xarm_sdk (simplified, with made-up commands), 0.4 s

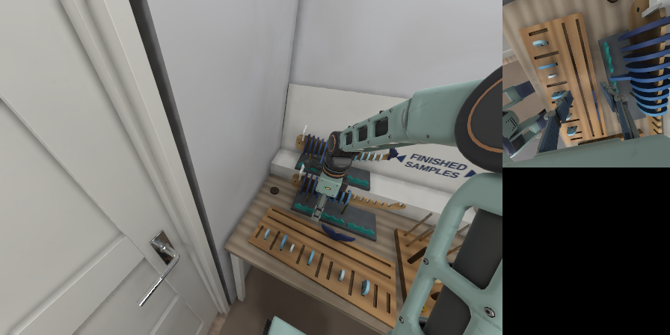R 463 127 167, 0 0 -100, 100 -5 0, 67. Base. Camera -4 173 699, 69 34 -64, 44 -90 0
arm.set_servo_cartesian([462.8, 126.7, 166.7, 179.9, 0.1, 87.0])
arm.set_gripper_position(413)
base.move(0.0, 0.0, 0.0)

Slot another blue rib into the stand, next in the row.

arm.set_servo_cartesian([388.7, 180.0, 124.9, 179.9, 0.1, 86.0])
base.move(-0.1, 0.0, 0.0)
